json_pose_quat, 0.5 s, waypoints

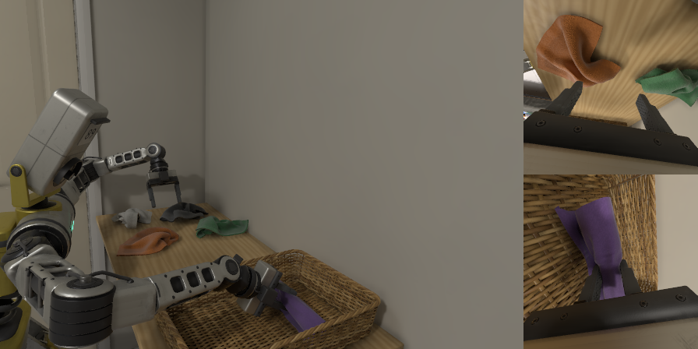R 585 -363 59, 85 8 -53, 53 5 85, 30. L 417 295 134, 10 -46 -88, 99 13 4, 90. Base. Camera 181 -1028 532, 43 88 -21, 90 -43 4
{"right": {"position": [0.585, -0.363, 0.059], "rotation": [0.326, 0.590, 0.645, 0.360], "gripper": 0.030}, "left": {"position": [0.417, 0.295, 0.134], "rotation": [0.195, 0.645, 0.725, -0.143], "gripper": 0.090}, "base": [0.000, 0.000, 0.000]}

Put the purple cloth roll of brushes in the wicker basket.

{"right": {"position": [0.618, -0.361, 0.049], "rotation": [0.335, 0.584, 0.640, 0.370], "gripper": 0.021}}
